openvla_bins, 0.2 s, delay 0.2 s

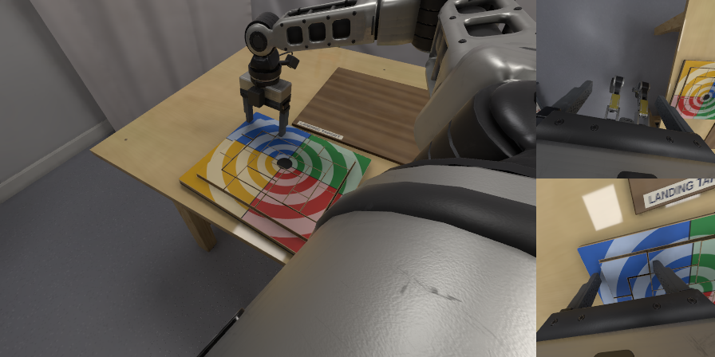R -7 -141 603, 0 62 78, 83 44 -35, 91. L -327 6 148, 0 62 78, 70 -56 45, 110. Base. Head -46 52. Camera 1188, 0 -62 -78

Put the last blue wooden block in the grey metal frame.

126 120 116 128 128 128 211 128 128 128 128 128 128 255 128 128 128 128 128
